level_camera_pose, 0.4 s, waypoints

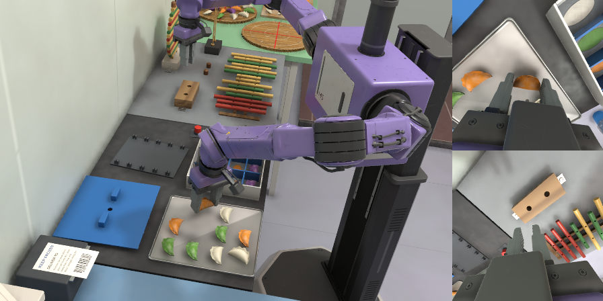R -61 764 1582, 0 100 0, 61 0 79, 18. L 23 889 1025, -8 99 12, 83 0 55, 46. Base. Camera 926, 5 57 82, 100 -9 0
R485691646500600500561500579018 L506722506492599512583500555046 B500500500

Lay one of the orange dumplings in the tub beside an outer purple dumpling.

L511714520493599509577500563045
